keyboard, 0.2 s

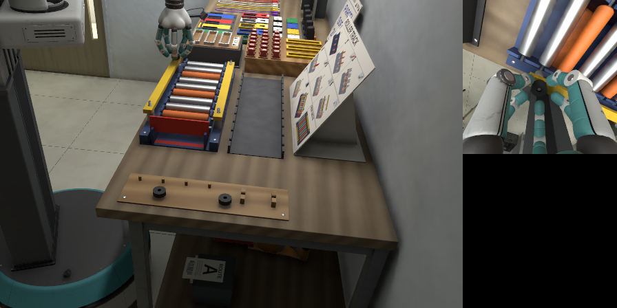R -157 522 1354, 0 100 -1, -53 -1 -85, 41, tips 0 -29 147, 27 -7 146, 16 23 146, -17 23 146, -27 -9 146. Base. Camera 1425, 3 56 83, 100 -6 0

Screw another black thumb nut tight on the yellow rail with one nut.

> d1 r13 s18 q3 x1 middle 1 0 0
